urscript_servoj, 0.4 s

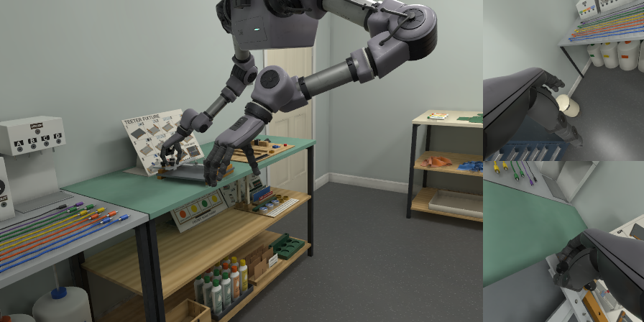R joints -37 39 84 9 -15 43, 238 -551 80, -1 0 -100, 95 -32 -1, 28, tips 15 25 124, 22 68 125, 5 68 125, -11 40 66, -27 38 59. L joints -47 62 130 7 -43 56, 320 390 278, 0 0 -100, -100 0 0, 96, tips 15 12 123, 26 -105 124, 5 -106 125, -16 -106 122, -40 -102 103. Torso joints 783. Base. Camera 647 1191 541, -38 -89 -26, -91 41 -4
servoj([-0.6377, 0.6727, 1.4611, 0.1578, -0.2640, 0.7458]) # right
rq_move(181) # right
set_thumb([0.015, 0.025, 0.124]) # right
set_index([0.022, 0.068, 0.125]) # right
set_middle([0.005, 0.068, 0.125]) # right
set_ring([-0.011, 0.040, 0.066]) # right
set_little([-0.027, 0.038, 0.059]) # right
servoj([-0.8268, 1.0737, 2.2751, 0.1271, -0.7549, 0.9792]) # left
rq_move(0) # left
set_thumb([0.015, 0.012, 0.123]) # left
set_index([0.026, -0.105, 0.124]) # left
set_middle([0.005, -0.106, 0.125]) # left
set_ring([-0.016, -0.106, 0.122]) # left
set_little([-0.040, -0.102, 0.103]) # left
set_torso([0.783])
set_base([0.000, 0.000, 0.0000])

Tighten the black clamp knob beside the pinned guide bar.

servoj([-0.6384, 0.8106, 1.5008, 1.0784, -0.2521, -0.3003]) # right
set_thumb([0.015, 0.026, 0.124]) # right
set_index([0.022, 0.069, 0.125]) # right
servoj([-0.8260, 1.0722, 2.2756, 0.1268, -0.7561, 0.9778]) # left
set_base([0.000, 0.000, -0.0002])
